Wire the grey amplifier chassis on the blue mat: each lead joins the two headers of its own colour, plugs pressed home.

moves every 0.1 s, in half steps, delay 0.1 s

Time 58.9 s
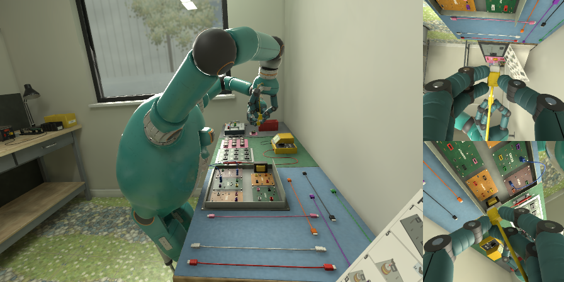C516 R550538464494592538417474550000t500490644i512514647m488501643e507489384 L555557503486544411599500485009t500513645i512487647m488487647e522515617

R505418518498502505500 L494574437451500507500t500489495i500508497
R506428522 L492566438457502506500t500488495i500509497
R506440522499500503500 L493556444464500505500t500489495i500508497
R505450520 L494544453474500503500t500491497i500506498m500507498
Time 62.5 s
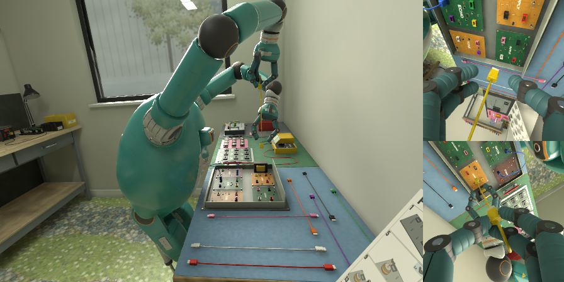C516 R552513471490593536419471551000t500490644i512514647m488501643e510480396 L557570491468583453595527483036t500527645i512474646m488474647e545500583

hold
L495500487497492499500t500498500i500502500m500503500
L491502475497482499500t500495500i500504500m500506500
L490504471499482498500
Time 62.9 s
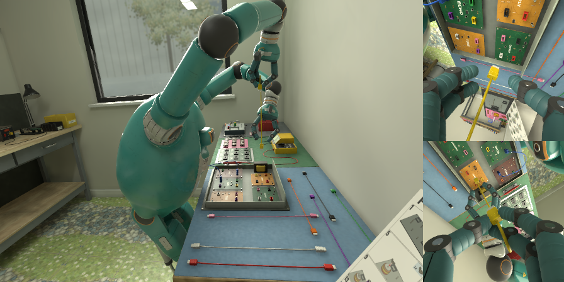C516 R552513471490593536419471551000t500490644i512514647m488501643e510480396 L556569489470582451595527487034t500526645i512474646m488475647e545499582

L491508473499486498500t500495500i500504500m500505500
L494516481i500504500
L497518490t500497499i500502500m500503499
L498516497t500499500i500502500m500501500
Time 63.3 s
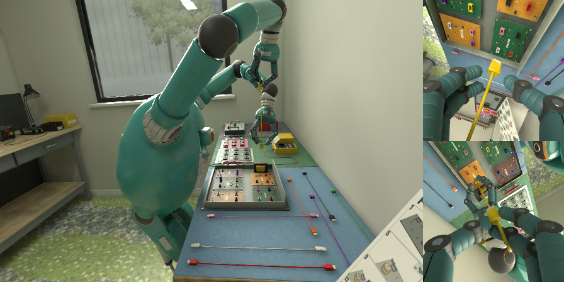C516 R552513471490593536419471551000t500490644i512514647m488501643e510480396 L555572484475582449596526495024t500521645i512479646m488481647e545498580

L499512498
hold
hold
L500500500t500496500i500503500m500505500
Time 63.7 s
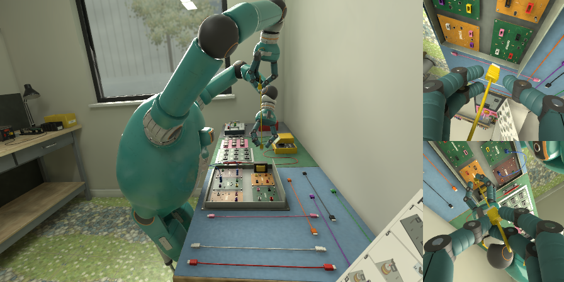C516 R552513471490593536419471551000t500490644i512514647m488501643e510480396 L554574483475582448596526495022t500520645i512480646m488481647e546499579

Lt500495500i500504500
L500500500500498500500m500506500
Lt500495500i500504500m500506500
Lt500495500i500504500m500506500
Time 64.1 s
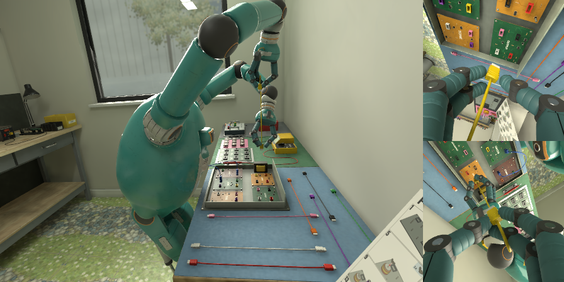C516 R552513471490593536419471551000t500490644i512514647m488501643e510480396 L554574483475582448596526495013t500516645i512484646m488486647e546499579

Lt500495500i500504500m500506499
Lt500498500i500501500m500506499
Lm500503500
Lt500495498i500504499m500502499
